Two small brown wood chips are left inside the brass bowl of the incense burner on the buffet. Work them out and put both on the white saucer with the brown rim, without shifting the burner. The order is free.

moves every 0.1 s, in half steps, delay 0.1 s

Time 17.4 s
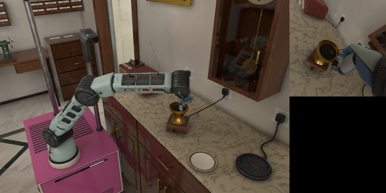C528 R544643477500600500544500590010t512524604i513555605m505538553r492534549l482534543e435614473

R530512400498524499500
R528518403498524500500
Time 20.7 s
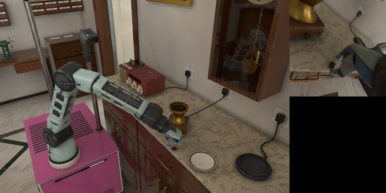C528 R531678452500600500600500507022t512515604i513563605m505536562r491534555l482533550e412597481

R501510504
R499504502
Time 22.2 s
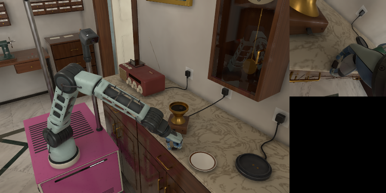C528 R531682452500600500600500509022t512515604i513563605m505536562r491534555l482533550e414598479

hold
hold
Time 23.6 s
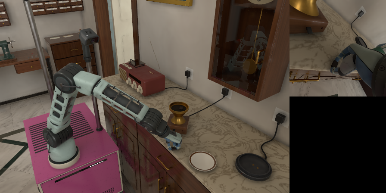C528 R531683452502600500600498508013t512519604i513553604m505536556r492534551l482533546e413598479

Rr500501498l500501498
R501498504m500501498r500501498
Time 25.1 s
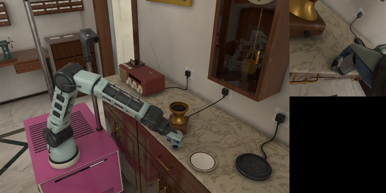C528 R532680452502600500600498509011t512522604i513555605m505537556r492535549l482534545e413598479

R522474487500492500500
R533470476500484500500
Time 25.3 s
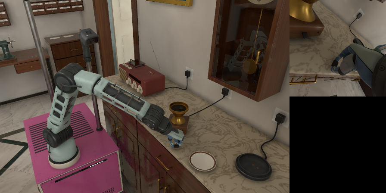C528 R534677451502600500599498510011t512522604i513555605m505536556r492535549l482534545e413598479

R548476466500480500500
R560484459500480500500
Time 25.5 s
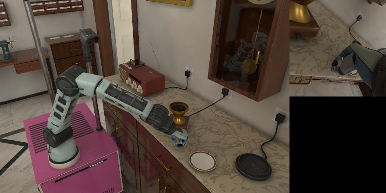C528 R538674448502600500599498517011t512522604i513555605m505536556r492535549l482534545e416601476

R564494456500480502500
R558502458500478502500
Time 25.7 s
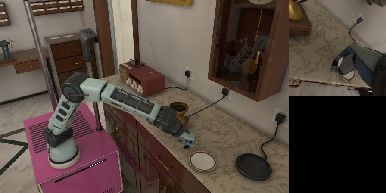C528 R546673443501600500597499524011t512522604i513555605m505536556r492535549l482534545e422606471

R551508465500480500500t500505499i501495499
R543512471500482500500
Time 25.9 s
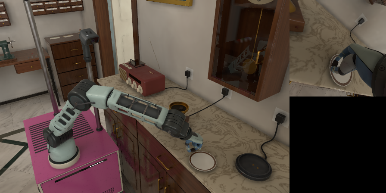C528 R552674438500600500595499533011t512522604i513555605m505536556r492535549l482534545e430614465

R526512481500484500500
R515512486500488500500
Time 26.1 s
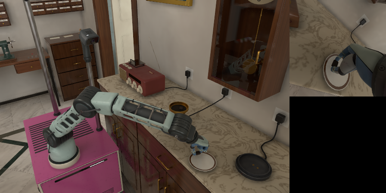C528 R556676435500600500592500539011t512522604i513555605m505537556r492535549l482534545e435620461

R509506494500494500500
R504504499500496500500
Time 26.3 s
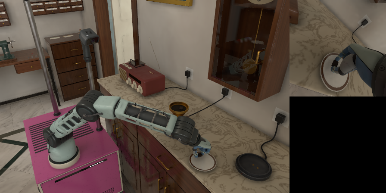C528 R558677434500600500591500542011t512522604i513555605m505537556r492535549l482534545e438624459

R500500500
hold
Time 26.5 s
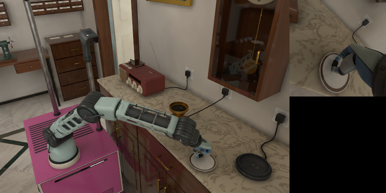C528 R558678434500600500590500543011t512522604i513555605m505537556r492535549l482534545e439626459

hold
hold
R499500502
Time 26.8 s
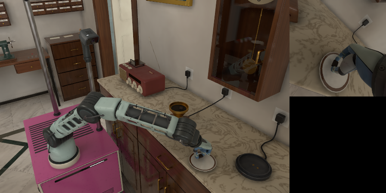C528 R558678434500600500590500543011t512522604i513555605m505537556r492535549l482534545e439626458

R498504500
R498506500
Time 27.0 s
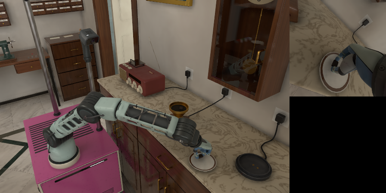C528 R558678434500600500590500543011t512522604i513555605m505537556r492535549l482534545e439626458

R498508500
R499508502
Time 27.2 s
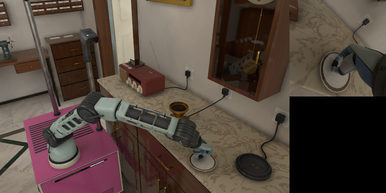C528 R558679434500600500590500543011t512522604i513555605m505537556r492535549l482534545e439626458

R498510500
R498510500
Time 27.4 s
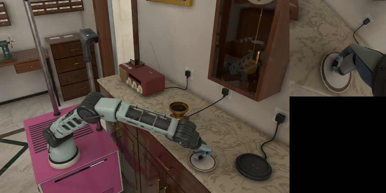C528 R558681434500600500590500543011t512522604i513555605m505537556r492535549l482534545e439626458

R500508500
R499498502i501493498
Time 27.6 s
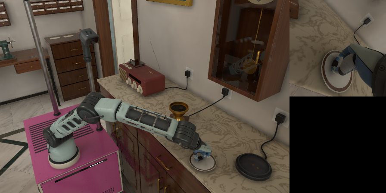C528 R558681434500600500590500543011t512522604i513555605m505537556r492535549l482534545e439626458

hold
Rt500505499
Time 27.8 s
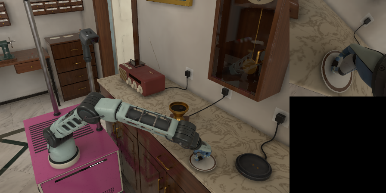C528 R558681434500600500590500543011t512522604i513555605m505537556r492535549l482534545e439626458

Rm500501499
R500498500l500501500
hold
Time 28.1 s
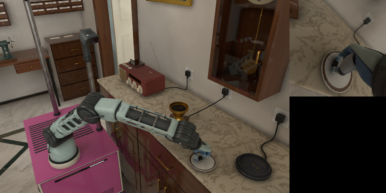C528 R558681434500600500590500543011t512522604i513554604m505537556r492535549l482534545e439626458

Rt500504499i500495499
R499496502t500501500i500499500l500499500
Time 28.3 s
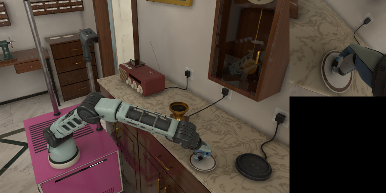C528 R558681434500600500590500543011t512522604i513554604m505537555r492535549l482534545e439626458

Rt500499500i500501500
R498494500t500498500i500502500
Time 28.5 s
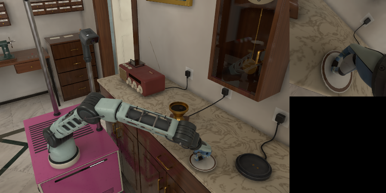C528 R558681434500600500590500543012t512521604i513555605m505537555r492535549l482534545e439626458

R498492500t500497500i500503500
R498482500t500495500i500505500m500500501
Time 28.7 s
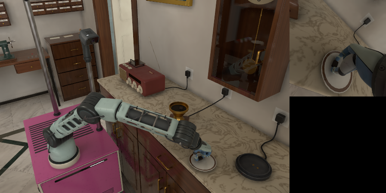C528 R558681434500600500590500543014t511520604i513556605m505537555r492535549l482534545e439626458

R499470502498502500500t501495500i500506500m500499504r500499502l500500501
R499452502498508500500t501496500i500505500m500499505r500499504
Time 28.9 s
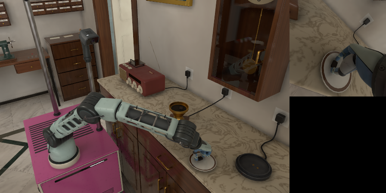C528 R558680434500600500590500543017t511518604i513558605m505538555r492535549l482533545e439626458

R497436505500516500500i500504501m500500505l501498503
R495416512500520498500m500500504r500500503
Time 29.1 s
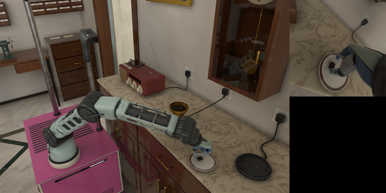C528 R558675434500600500591500541021t512515604i513562605m505537558r492534551l482533546e439625459

R491404525500520500500l501499502
R487400540500520500500r500500502l500500501
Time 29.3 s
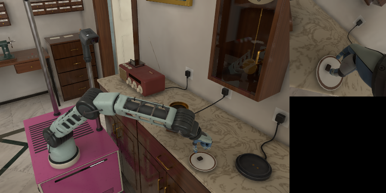C528 R558667435500600500594500534023t512514604i513564606m505537561r492534553l482532547e438622462

R480416554500522500500
R474432572500522500500l500500501
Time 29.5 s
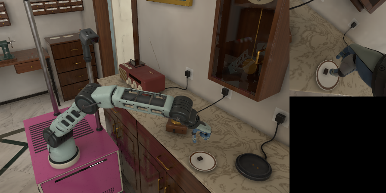C528 R557656439500600500597500526024t512514604i513564606m505537562r492534554l483532548e436617467

R471450585500520500500
R469466596500520500500l500501501
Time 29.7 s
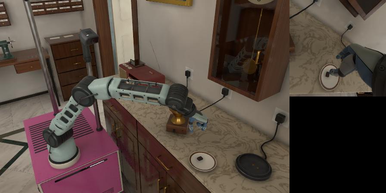C528 R554648446500600500598500518024t512514604i513564606m505537562r492534555l482532549e431611474

R467478596500522500500
R466484598498522500500
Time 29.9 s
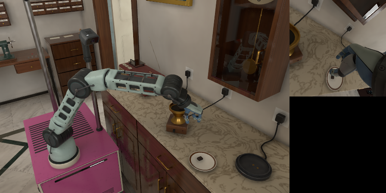C528 R551644457500600500600500510024t512514604i513564606m505537562r492534555l482532549e425604482

R466488600500520500500
R467492594500520500500
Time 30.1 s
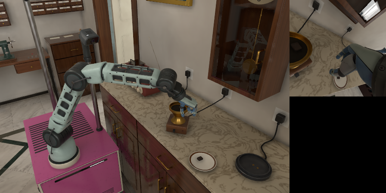C528 R547643468500600500600500501024t512514604i513564606m505537562r492534555l482533550e420599490

R468494592500522500500
R474496580500520500500
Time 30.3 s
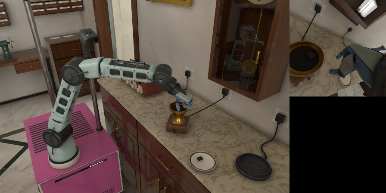C528 R544642478500600500600500493024t512514604i513564606m505537562r492534555l482533550e415595496

R478498563500518500500
R482500547498514500500
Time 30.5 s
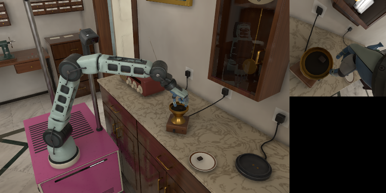C528 R541642487501600500599499485024t512514604i513564606m505537562r492534555l482533550e411593501

R487500534498510500500
R492500520500508502500
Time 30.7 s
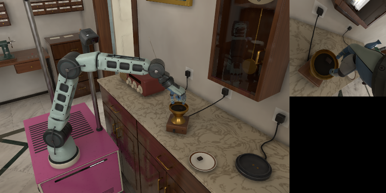C528 R539642492501600500598499480024t512514604i513564606m505537562r492534555l482533550e409592504

R496498511
hold
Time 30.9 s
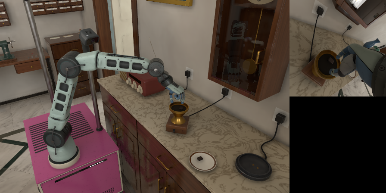C528 R538643494500600500597500476024t512514604i513564606m505537562r492534555l482533550e408592506

R498498500
hold
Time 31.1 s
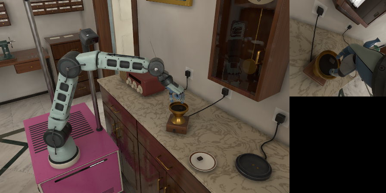C528 R538643495500600500597500476024t512514604i513564606m505537562r492534555l482533550e408592506

hold
R504500501t500504500i499496500
R512504499t501505499i500495499
R518508498500498500500t500503500i500497500
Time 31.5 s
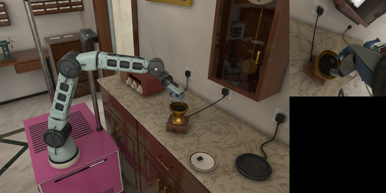C528 R539643495500600500597500476023t512515604i513564606m505537562r492534555l482533550e409592506

R520510497500496498500t500503500i500496500
R516514498500496498500t500506499i500492498m500500498r500500498l500500499
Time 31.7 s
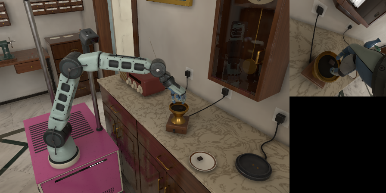C528 R541644494500600500597500477018t513518604i513560605m505536562r492534555l482533550e411593505

R510518500t500501500i499500500m500500501r499500500l500500501
R504520501500498500500t500499500i500503500m500500501r500500501l500500501
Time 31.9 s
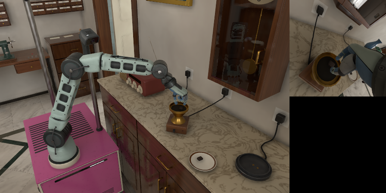C528 R543645494500600500598500478014t513520604i513557605m505536562r492534555l482533549e413594505

R500516502t500497501r500500501
R498510500
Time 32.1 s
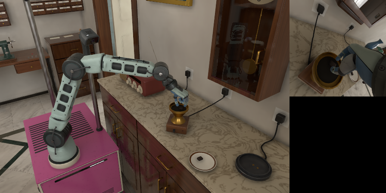C528 R544648494500600500598500479014t513520604i512559605m505536562r492534555l482533550e414594505

R498504500
R498500500
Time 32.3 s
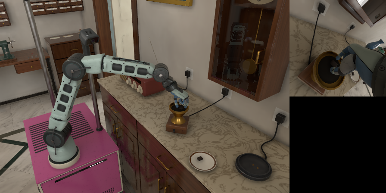C528 R544650494500600500598500479017t513519604i513560605m505536563r492534555l482533550e414594505

hold
hold
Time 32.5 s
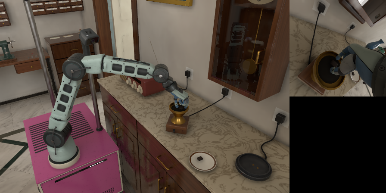C528 R544650494500600500598500479017t513518605i513560605m505536563r492534555l482533550e414594505

hold
R498502500
R496506501
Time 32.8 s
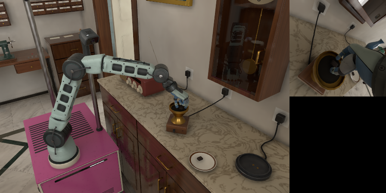C528 R544650494500600500598500479017t513518605i513560605m505536563r492534555l482533550e414594505

R496506501
R499506502
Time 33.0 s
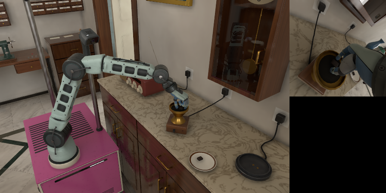C528 R544651494500600500598500479017t513518605i513560605m505536563r492534555l482533550e414594505

R499498502
hold
R498498500
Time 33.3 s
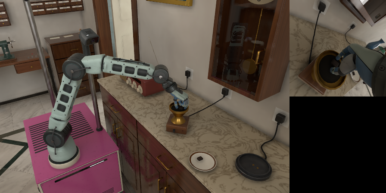C528 R544651494500600500598500479017t513518605i513560605m505536563r492534555l482533550e414594505

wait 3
R499498502500500498500t500506500i500496500
R499498502499500496500
Rt500507500i500496500
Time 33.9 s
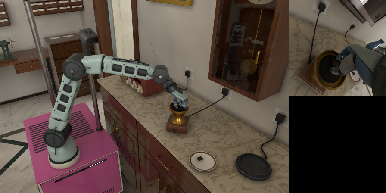C528 R544651494501600500598499479016t513519605i513559605m505536563r492534555l482533550e414594505

Rt500505500i500496500
Ri500496500
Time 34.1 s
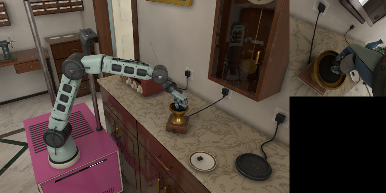C528 R544651494502600500598498479011t513523605i513557605m505536563r492534555l482533550e413594505

R498500500t500502499i500499500
Rt500507498i500495499m500500499r500500499l500500499
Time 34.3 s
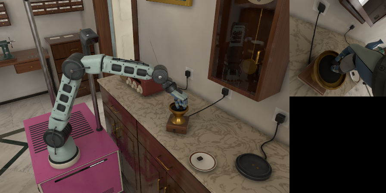C528 R544651494502600500598498479008t513525605i513554605m505536563r492534555l482533550e413594505

Rt500511497i501491498m500500497r500500498l501500498
Rt501513496i502489496r500500497
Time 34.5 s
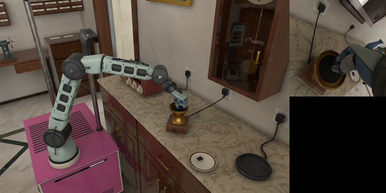C528 R544651494502600500598498479007t513526604i513554605m505536562r492534555l482533550e413594505

Rm500500497l501500498
Ri502489497m500500497r500500498l501500498
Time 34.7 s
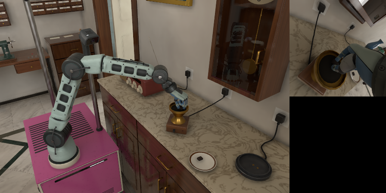C528 R544651494502600500598498479005t513527604i513553605m506537560r492534554l482533549e413594505

Ri501489497r500500498l500500498
R499496502t501511497m500500497r500500498l500500498
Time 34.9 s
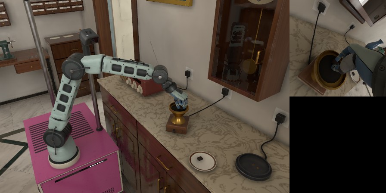C528 R544651494502600500598498479005t513528604i514553605m506537558r492534552l483533547e413594505

R499486502r500500498l500500498
R500472498
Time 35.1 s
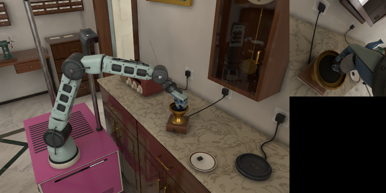C528 R544651494502600500598498479005t513528604i513553605m506537557r492534551l482533546e413594505

R503460485500494498500m500500498r500500498l500501498
R507458470500486500500
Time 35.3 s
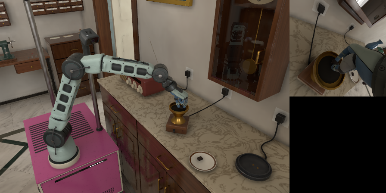C528 R544648494502600500598498479005t513527604i513553605m506537556r492533550l482533545e413594505

R512470440500484500500
R521488415500482500500m500501498r500501499l500501499
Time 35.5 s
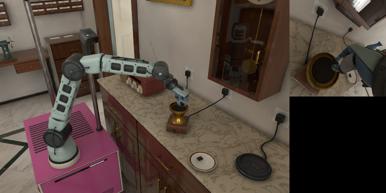C528 R545644490502600500599498484005t513527604i513553605m506537554r492533549l482534544e414595502

R525500404500482500500
R523504406500482500500
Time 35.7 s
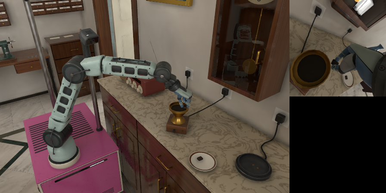C528 R547643481502600500600498491005t513527604i513553605m506537554r492534548l482534544e417597497

R523508406500482500500
R523512406500482500500r499501499
